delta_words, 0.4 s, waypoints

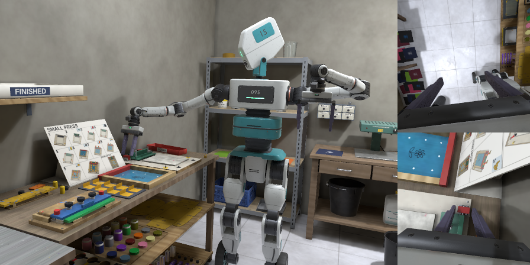R -413 434 1902, -15 93 -33, -91 0 41, 50. L 543 196 1507, 0 100 0, -93 0 36, 128. Base. Camera 1275, 0 15 99, 100 -3 0

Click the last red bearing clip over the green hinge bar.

R right 16 up 50 away 31 tipaway 1 ccw 2 open 3 L right 0 B500500500
